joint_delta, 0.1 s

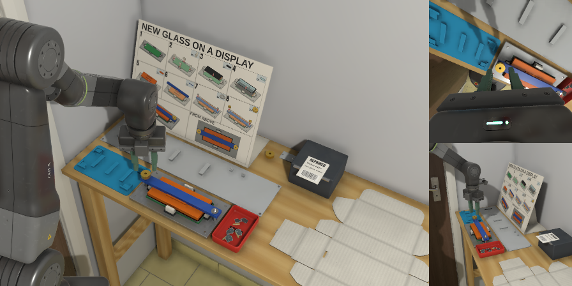R joints 20 29 100 1 51 160, 428 -201 81, 1 1 -100, -1 -100 -1, 35. Torso joints 441. Camera -493 -339 1051, 72 -3 -69, -2 -100 2

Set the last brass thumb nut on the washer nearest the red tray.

R529472460524561269500
